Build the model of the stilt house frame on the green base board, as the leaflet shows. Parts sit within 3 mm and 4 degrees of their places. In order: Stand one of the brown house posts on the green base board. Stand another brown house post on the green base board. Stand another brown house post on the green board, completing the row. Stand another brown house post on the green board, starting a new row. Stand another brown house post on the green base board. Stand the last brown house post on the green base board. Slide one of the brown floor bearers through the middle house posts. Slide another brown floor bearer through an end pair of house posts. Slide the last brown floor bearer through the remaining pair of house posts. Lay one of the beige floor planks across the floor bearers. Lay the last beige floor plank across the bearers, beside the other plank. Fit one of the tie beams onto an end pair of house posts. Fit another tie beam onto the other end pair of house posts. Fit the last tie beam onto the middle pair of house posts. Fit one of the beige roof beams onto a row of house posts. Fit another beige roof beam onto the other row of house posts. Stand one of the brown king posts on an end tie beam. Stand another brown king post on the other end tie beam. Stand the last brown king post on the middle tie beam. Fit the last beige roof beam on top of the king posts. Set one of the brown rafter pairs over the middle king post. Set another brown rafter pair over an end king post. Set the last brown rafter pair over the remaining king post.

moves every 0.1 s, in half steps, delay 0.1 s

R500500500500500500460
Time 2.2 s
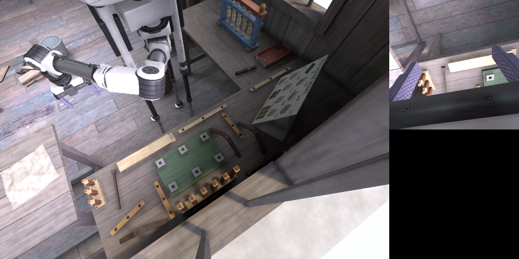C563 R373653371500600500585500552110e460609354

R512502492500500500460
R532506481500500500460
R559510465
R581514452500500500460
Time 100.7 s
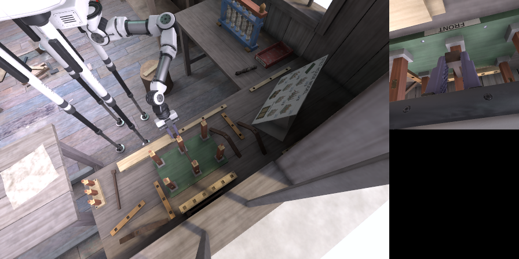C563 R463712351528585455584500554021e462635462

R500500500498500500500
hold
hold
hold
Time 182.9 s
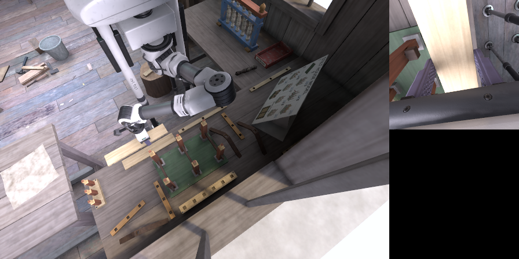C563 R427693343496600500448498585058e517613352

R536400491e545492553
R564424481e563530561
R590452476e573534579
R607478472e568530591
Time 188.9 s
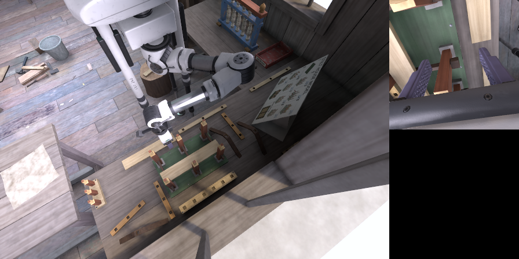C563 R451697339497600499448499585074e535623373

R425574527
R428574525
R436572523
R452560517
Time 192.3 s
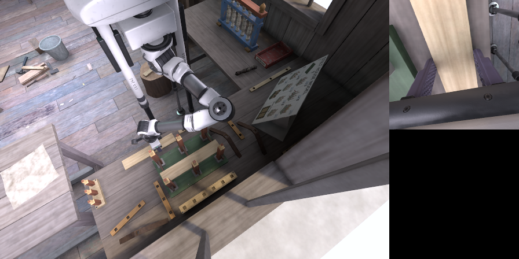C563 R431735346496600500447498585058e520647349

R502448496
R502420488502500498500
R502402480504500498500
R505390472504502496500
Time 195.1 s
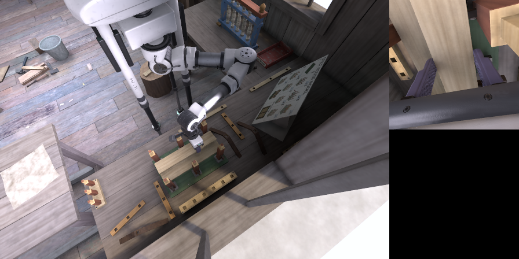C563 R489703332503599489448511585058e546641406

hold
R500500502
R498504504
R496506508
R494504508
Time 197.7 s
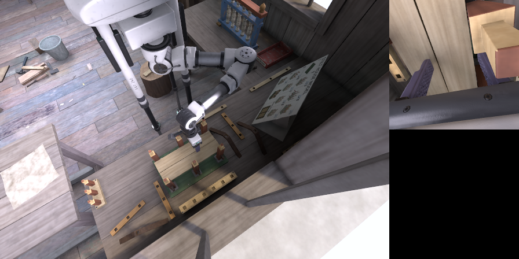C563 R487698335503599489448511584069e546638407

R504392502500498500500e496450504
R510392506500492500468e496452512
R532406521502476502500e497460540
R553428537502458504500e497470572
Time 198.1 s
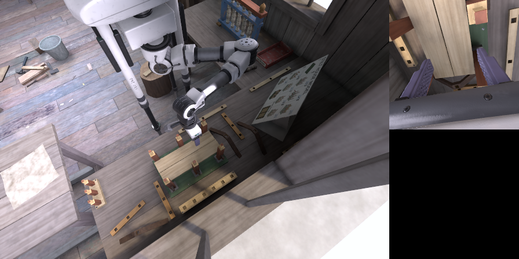C563 R489679336503599489444511582069e546629411

R569464551500444504500e492488592
R577496557500436504500e490504606
R581514558502434504500e486514604
R581520558502434504500
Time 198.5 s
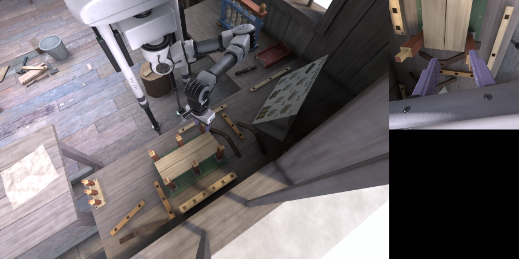C563 R504673346503600491416507554037e544629432

R581522558502434504500
R581524558502434504500
R579522557502434504500
R579522557502434504500
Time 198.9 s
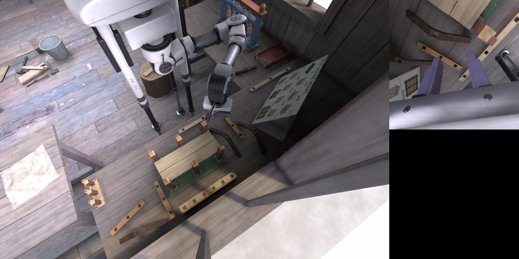C563 R523678360502600494400502503037e538631450

R579528557502436504500
R577538555502438502500
R567558547502444502500e475532546
R555578537500454502500e481546532
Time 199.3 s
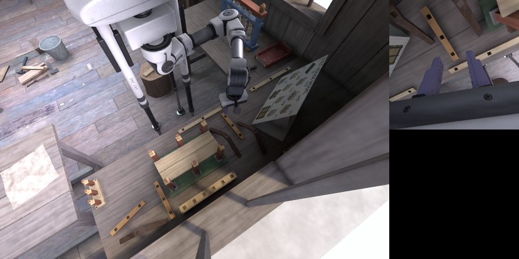C563 R537685370501600496407499464037e532636462

R536598525500472502500
R518606512500486500500
R504610504
R502600500
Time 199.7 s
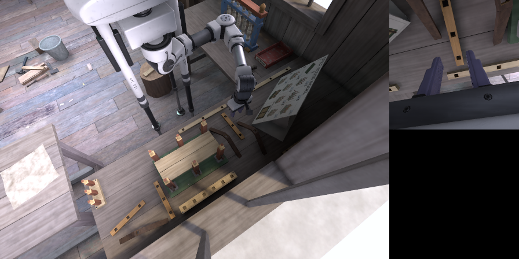C563 R544705374499600496415497447037e530646465

R500580500
R500556500
R498530500
hold
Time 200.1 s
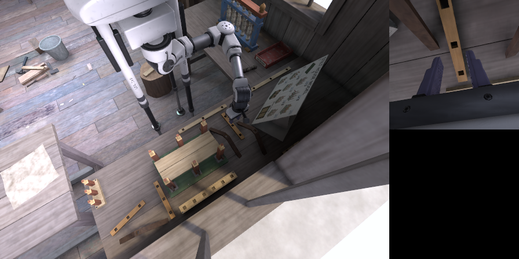C563 R544721374500600496415498447037e530652465

hold
hold
hold
R500520500e498520498
R500542500e498526496
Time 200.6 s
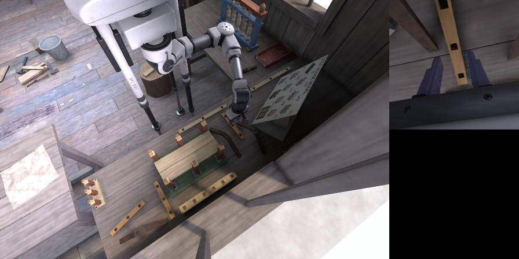C563 R544722374500600496415498447037e529654465

R500558500e496534496
R500558500e496530496
R500550500e498522494
R500536500e498516496
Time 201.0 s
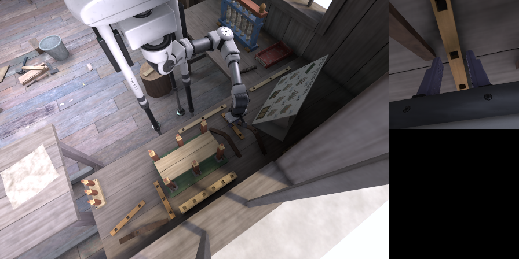C563 R544733374500600496415498447037e529660464

R500518500
hold
hold
R500500500500500500463
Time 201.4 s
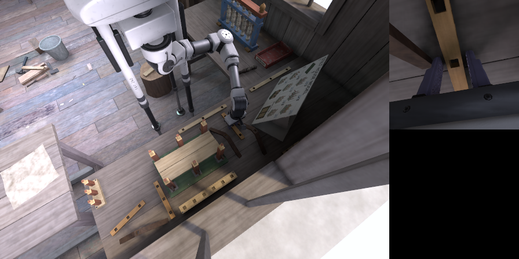C563 R544736374500600496415498447037e529661464

hold
hold
hold
hold
hold
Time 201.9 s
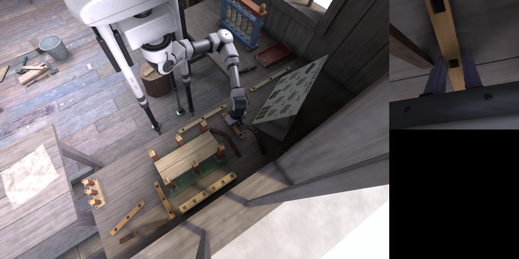C563 R544736373500600496415498447023e529661464

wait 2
R500478500
R500454500
R496426496
R490412490
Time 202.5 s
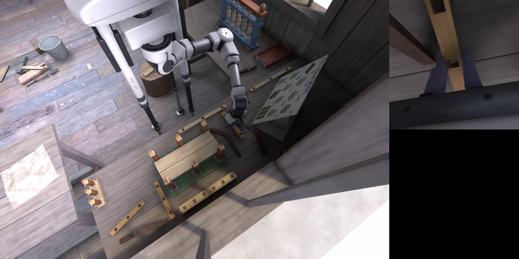C563 R544730374500600496415498447023e529656464

R480404480
R473406469
R463410459e525466468
R455418451
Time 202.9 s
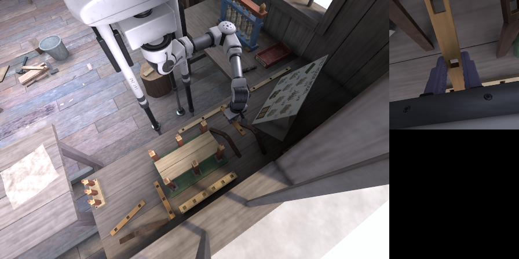C563 R539710369500600496415498447023e533647460

R451422447
R449426445
R449426445
R449426445500500500500
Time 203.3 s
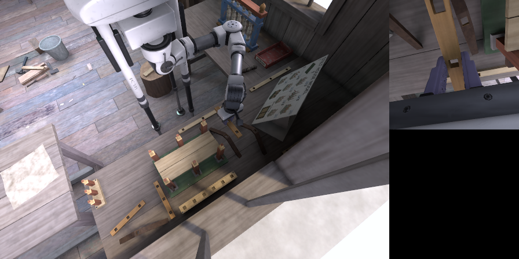C563 R529694358499600496415497447023e540640448

R449424445
R449426443
R447436443
R449454445
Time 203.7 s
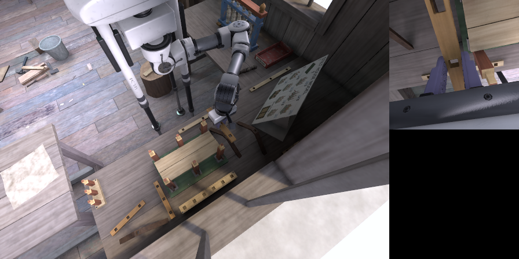C563 R518678347499600496415497448023e544630433

R461488459
R478516478
R492520492
hold
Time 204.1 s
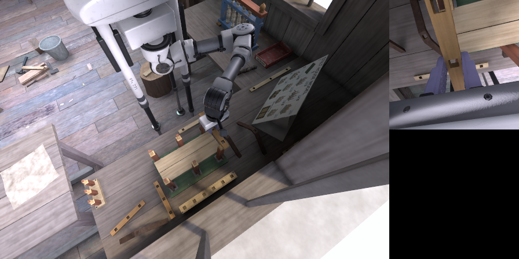C563 R510677340498600496415496448023e545629425

hold
hold
R500502500
R500506500
R498510500
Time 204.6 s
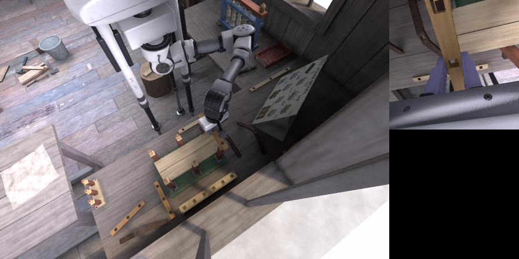C563 R510678340498600496415496448023e545629425

R498512502
R500512502
R500512500
R500512500
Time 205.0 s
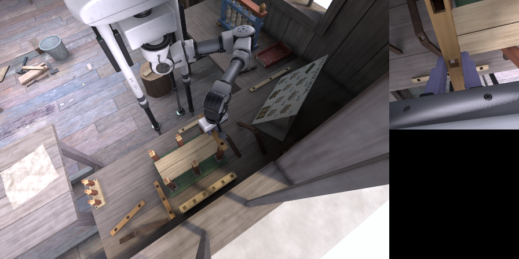C563 R510680340498600496415496448023e545630425

R500510500
R500510500
R500510500
R500512500
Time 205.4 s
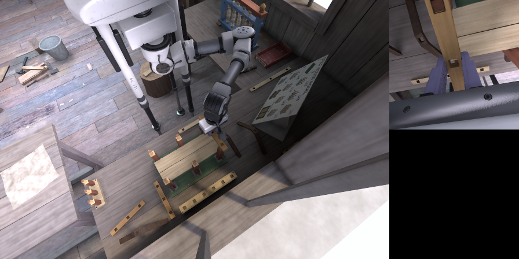C563 R510683340498600496415496448023e545631425

R500512500
R500510500
R500510500
R500510500
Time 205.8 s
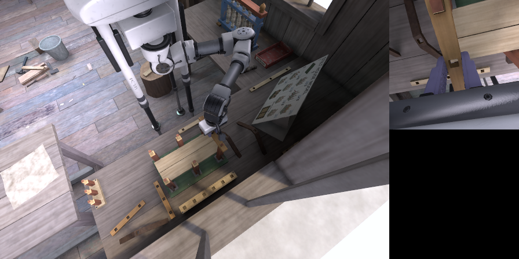C563 R510685340498600496415496448023e546632425

R500510500e500510498
R500510500e500512498
R500512500
R500508500
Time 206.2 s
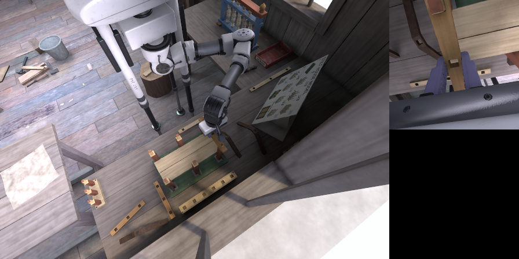C563 R510687340498600496415496448023e546634425

R500504500
R500500500
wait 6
R502504500
hold
hold
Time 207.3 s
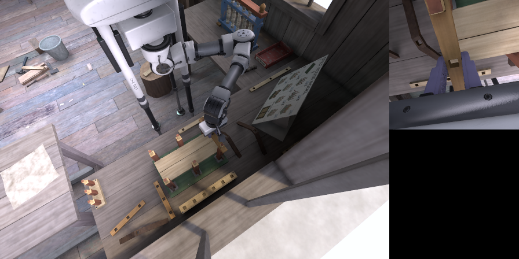C563 R510687340498600496415496448023e546634425

R500500500
hold
hold
hold
R500500500500500500515
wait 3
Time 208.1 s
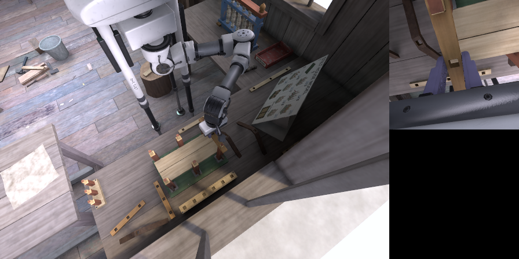C563 R510687340498600496415496448037e546634425

hold
hold
R500480500
R498456498500500500506
R486430488500504500500
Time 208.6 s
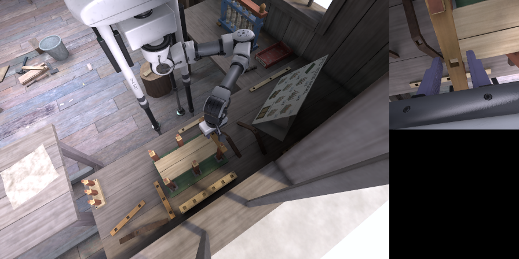C563 R510683340498600496415496448038e545632425

R472420475500510500500
R449438457500520500500
R429468441500526500500
R417494430500530500500
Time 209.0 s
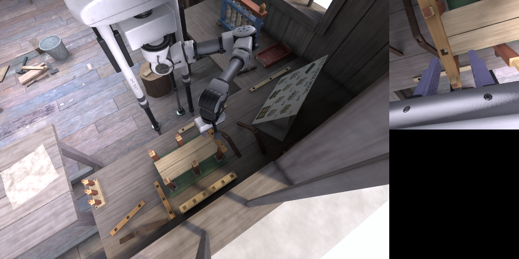C563 R503671334498600496410496456044e545624412

R415506428500532500500
R415512430500532500500
R417514430500530500500
R415514428500530500500e468508389
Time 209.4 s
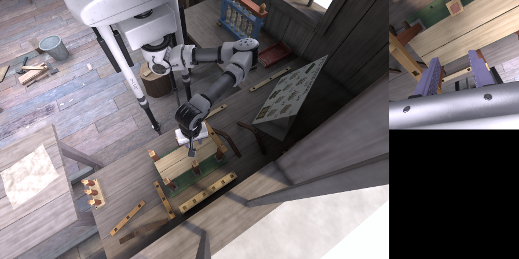C563 R483673318497600498402497480044e541623388

R415514428498532500500
R415514428498532500500
R415512430500530500500
R415510430500530500500
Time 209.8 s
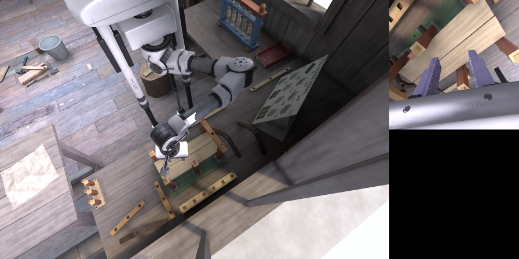C563 R467675305497600498400497500044e531624366

R415512428498530500500
R415512428498532500500
R415512428500532500500
R415512428500530500500
